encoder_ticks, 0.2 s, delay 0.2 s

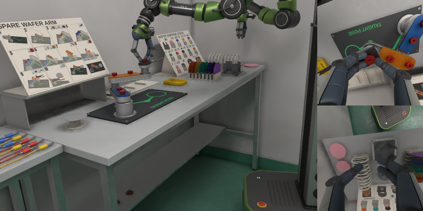R joints 40 -14 131 -38 -99 -121, 263 -462 230, 0 0 -100, 37 93 0, 31, tips 0 -25 145, 12 24 146, -12 24 147. L joints -2 32 68 -30 -75 -129, 703 256 208, -1 -1 -100, 66 75 -1, 15, tips 0 18 145, 12 -15 147, -12 -13 146. Torso joints 816. Base. Camera 299 1546 403, 25 -92 -30, -97 -24 -6
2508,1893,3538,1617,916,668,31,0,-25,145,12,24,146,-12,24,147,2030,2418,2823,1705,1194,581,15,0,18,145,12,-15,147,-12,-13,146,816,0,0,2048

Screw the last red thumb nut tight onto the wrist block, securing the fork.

2507,1893,3537,1617,916,668,31,0,-25,145,12,24,147,-12,24,147,2071,2370,2901,1951,1323,142,1,0,9,142,12,-7,144,-12,-6,143,816,0,0,2048
